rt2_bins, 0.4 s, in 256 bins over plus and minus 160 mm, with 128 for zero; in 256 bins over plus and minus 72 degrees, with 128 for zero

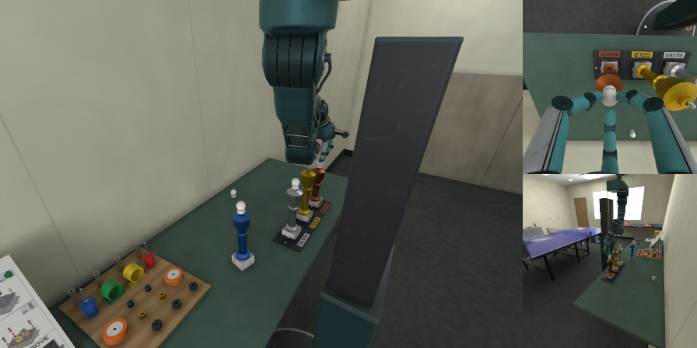R 167 -509 256, 0 1 -100, 48 87 1, 25, tips 0 -21 153, 17 10 153, -19 11 153. Base. Camera -135 461 697, 47 -75 -47, -85 -53 1

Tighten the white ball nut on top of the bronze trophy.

0 128 128 117 128 128 167 215 128 129 128 128 128 127 128 128 128 128 128 128
